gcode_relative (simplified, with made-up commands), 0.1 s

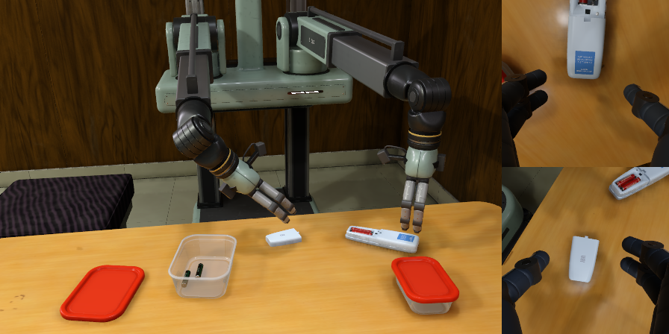R 654 -4 84, -21 63 -75, 89 44 12, 73, tips 0 -46 146, 12 44 147, -12 44 147. L 719 275 82, -1 -1 -100, -86 50 1, 78, tips 0 48 145, 12 -46 146, -12 -47 146. Camera 1558 -99 536, -93 5 -37, 7 100 -4

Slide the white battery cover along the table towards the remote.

T1 G91 G1 X-0.5 Y2.0 Z-8.9 A0.0 B0.0 C0.0 S53.9
T2 G91 G1 X-0.8 Y-1.3 Z-9.0 A0.0 B0.0 C0.0 S63.4
